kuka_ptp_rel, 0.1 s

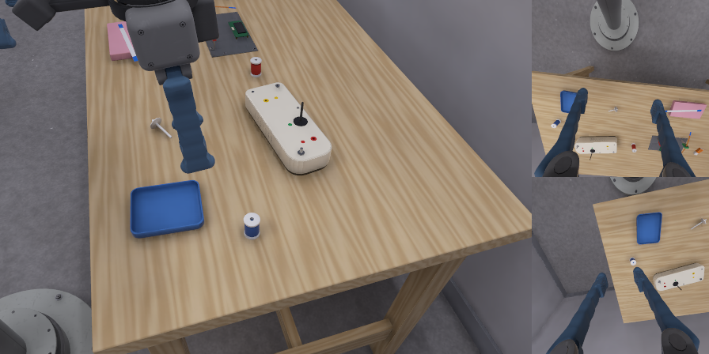R joints 129 -15 119 97 33 82 109, 501 -462 296, 7 -2 -100, 35 94 1, 52. L joints 117 13 -102 105 -94 94 -144, 415 -30 273, 0 0 -100, 39 92 0, 124. Camera 366 -767 596, 41 53 -74, 80 -60 2

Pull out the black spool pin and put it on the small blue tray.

R: PTP_REL {A1 -1.12, A2 -1.00, A3 0.59, A4 -1.41, A5 2.38, A6 -1.22, A7 1.28}
R: GRIP(42.0)
